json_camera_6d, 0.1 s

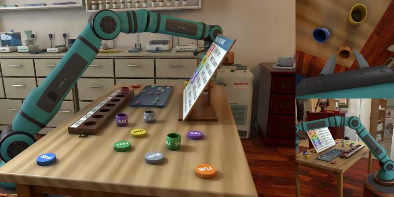R 324 -107 1428, 2 96 26, -44 -23 87, 56. Camera 1091, -3 -96 -26
{"arm": {"position": [0.324, -0.107, 1.428], "rotation": [-0.900, 0.136, -0.414, -0.435, -0.227, 0.871], "gripper": 0.056}}

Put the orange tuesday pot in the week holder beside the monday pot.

{"arm": {"position": [0.324, -0.090, 1.433], "rotation": [-0.900, 0.138, -0.414, -0.435, -0.227, 0.871], "gripper": 0.056}}
